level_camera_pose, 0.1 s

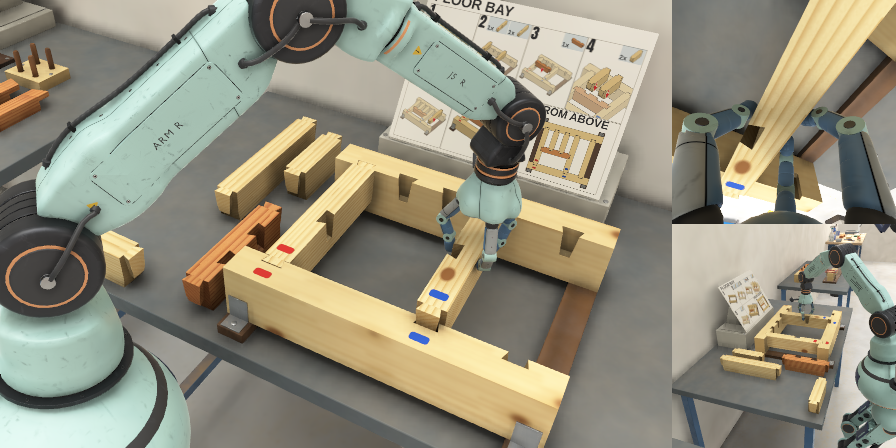R 241 684 790, -1 100 0, 87 1 -49, 43, tips 0 -42 147, 20 14 144, -18 14 144. Base. Camera 823, 2 62 78, 100 -3 0
R560671448499600500587501451043t500500500i500500500m500500500 B500500500

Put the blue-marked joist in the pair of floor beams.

R560674447499600500587501451028t500525493i501486497m499485497
